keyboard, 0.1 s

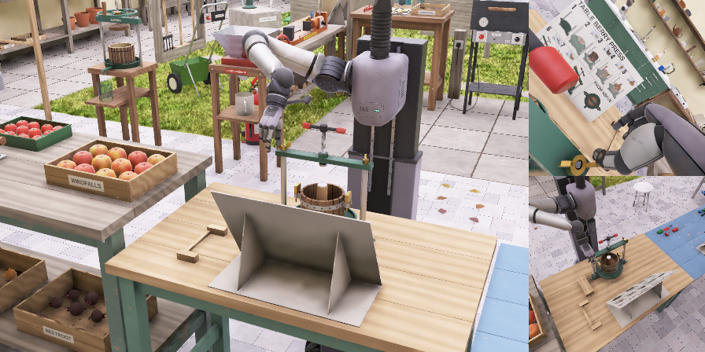R 14 661 1725, 0 100 0, -44 0 -90, 24, tips 17 16 104, 13 67 105, 5 37 62, -9 34 55. Base. Camera 938, -1 40 92, 100 2 0

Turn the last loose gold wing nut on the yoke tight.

> d4 w6 thumb -1 -1 0
